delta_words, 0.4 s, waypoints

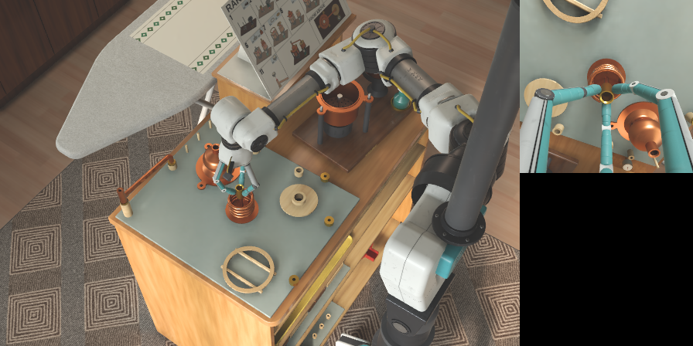R -114 1506 1023, 0 100 0, -75 0 66, 20, tips 0 -16 199, 14 8 199, -14 8 199. Base. Camera 1615, -3 81 58, 100 4 0

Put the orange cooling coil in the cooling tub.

R right 0 tipaway 0 close 19t500517494i479488491m522487491 B500500500
